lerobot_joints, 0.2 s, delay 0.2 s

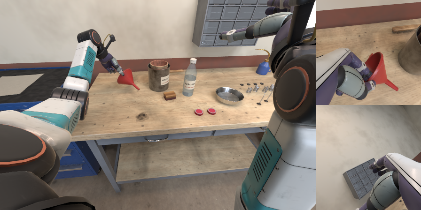R joints 38 -17 -30 132 -11 -71 72, 477 110 426, 53 84 -11, 79 -44 44, 93, tips 15 -10 122, 21 103 119, 4 105 123, -13 105 119, -28 102 98. L joints 42 53 20 62 44 -96 36, 502 640 139, 21 -57 -79, -53 -75 40, 0, tips 16 -40 121, 22 -54 121, 9 -52 122, -8 -29 71, -17 -30 62. Torso joints 434. Camera 108 55 455, 60 49 -63, 64 -77 0
{"right_j1.pos": 37.7, "right_j2.pos": -17.1, "right_j3.pos": -30.3, "right_j4.pos": 131.7, "right_j5.pos": -10.7, "right_j6.pos": -70.9, "right_j7.pos": 71.9, "right_grip.pos": 100, "right_thumb_x.pos": 14.8, "right_thumb_y.pos": -9.7, "right_thumb_z.pos": 122.0, "right_index_x.pos": 21.3, "right_index_y.pos": 103.4, "right_index_z.pos": 119.1, "right_middle_x.pos": 3.9, "right_middle_y.pos": 105.1, "right_middle_z.pos": 122.9, "right_ring_x.pos": -12.5, "right_ring_y.pos": 105.4, "right_ring_z.pos": 119.5, "right_little_x.pos": -28.4, "right_little_y.pos": 101.5, "right_little_z.pos": 98.4, "left_j1.pos": 41.5, "left_j2.pos": 53.3, "left_j3.pos": 20.1, "left_j4.pos": 61.6, "left_j5.pos": 43.5, "left_j6.pos": -95.7, "left_j7.pos": 35.9, "left_grip.pos": 0, "left_thumb_x.pos": 15.5, "left_thumb_y.pos": -40.5, "left_thumb_z.pos": 121.4, "left_index_x.pos": 21.8, "left_index_y.pos": -53.8, "left_index_z.pos": 120.8, "left_middle_x.pos": 8.7, "left_middle_y.pos": -52.5, "left_middle_z.pos": 122.0, "left_ring_x.pos": -8.3, "left_ring_y.pos": -29.2, "left_ring_z.pos": 71.3, "left_little_x.pos": -16.6, "left_little_y.pos": -30.5, "left_little_z.pos": 61.9, "t1.pos": 434.5}

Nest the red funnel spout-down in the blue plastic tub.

{"right_j1.pos": 37.7, "right_j2.pos": -17.0, "right_j3.pos": -30.3, "right_j4.pos": 131.7, "right_j5.pos": -10.7, "right_j6.pos": -70.9, "right_j7.pos": 71.8, "right_grip.pos": 100, "right_thumb_x.pos": 14.8, "right_thumb_y.pos": -9.7, "right_thumb_z.pos": 122.0, "right_index_x.pos": 21.3, "right_index_y.pos": 103.4, "right_index_z.pos": 119.1, "right_middle_x.pos": 3.9, "right_middle_y.pos": 105.1, "right_middle_z.pos": 122.9, "right_ring_x.pos": -12.6, "right_ring_y.pos": 105.3, "right_ring_z.pos": 119.5, "right_little_x.pos": -28.4, "right_little_y.pos": 101.5, "right_little_z.pos": 98.4, "left_j1.pos": 51.2, "left_j2.pos": 54.2, "left_j3.pos": 7.9, "left_j4.pos": 72.6, "left_j5.pos": 36.0, "left_j6.pos": -98.8, "left_j7.pos": 39.3, "left_grip.pos": 0, "left_thumb_x.pos": 18.7, "left_thumb_y.pos": -64.3, "left_thumb_z.pos": 108.4, "left_index_x.pos": 20.2, "left_index_y.pos": -41.3, "left_index_z.pos": 116.0, "left_middle_x.pos": 5.4, "left_middle_y.pos": -41.9, "left_middle_z.pos": 116.1, "left_ring_x.pos": -8.3, "left_ring_y.pos": -28.1, "left_ring_z.pos": 66.7, "left_little_x.pos": -16.1, "left_little_y.pos": -30.3, "left_little_z.pos": 58.9, "t1.pos": 434.5}
